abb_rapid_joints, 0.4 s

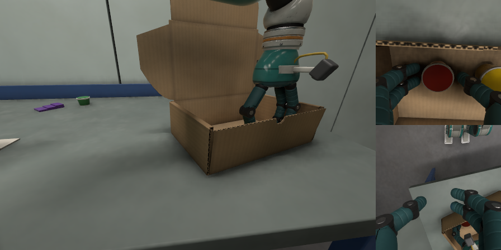R joints 87 86 -36 137 116 -103 -12, 313 -237 184, 1 0 -100, 0 100 0, 36, tips 0 -27 146, 12 26 146, -12 26 147. L joints 110 10 -77 57 92 -86 8, 499 -136 27, -2 -1 -100, -47 88 0, 54, tips 0 36 145, 12 -35 146, -12 -35 146. Torso joints 440. Base. Head 4 22. Camera 197 6 155, 92 6 -38, 6 -100 0
T_ROB_R: MoveAbsJ [87.2,85.6,-36.0,137.0,115.7,-102.7,-12.4], vmax, fine, tool0;
T_ROB_R: g_MoveTo 35.6;
T_ROB_R: Set_thumb [0.0,-26.6,145.6];
T_ROB_R: Set_index [11.5,26.3,146.1];
T_ROB_R: Set_middle [-11.5,25.9,146.8];
T_ROB_L: MoveAbsJ [109.5,9.9,-77.1,57.0,91.5,-86.0,7.7], vmax, fine, tool0;
T_ROB_L: g_MoveTo 54.3;
T_ROB_L: Set_thumb [0.0,36.3,144.8];
T_ROB_L: Set_index [11.5,-35.0,146.1];
T_ROB_L: Set_middle [-11.5,-35.2,146.4];
Set_torso [439.6];
Set_base [0.0,0.0,0.0];
Set_head [3.5,22.2];

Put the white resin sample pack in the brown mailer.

T_ROB_R: MoveAbsJ [87.2,85.6,-36.0,137.1,115.7,-102.7,-12.4], vmax, fine, tool0;
T_ROB_R: g_MoveTo 35.5;
T_ROB_R: Set_thumb [0.0,-26.2,145.1];
T_ROB_R: Set_index [11.5,26.1,146.1];
T_ROB_R: Set_middle [-11.5,25.8,146.9];
T_ROB_L: MoveAbsJ [111.7,10.7,-75.4,57.1,92.6,-88.4,7.7], vmax, fine, tool0;
T_ROB_L: g_MoveTo 55.2;
T_ROB_L: Set_thumb [0.0,37.1,145.9];
T_ROB_L: Set_index [11.5,-35.7,146.1];
T_ROB_L: Set_middle [-11.5,-35.8,146.9];
Set_base [-0.1,0.1,0.0];
Set_head [3.5,22.0];
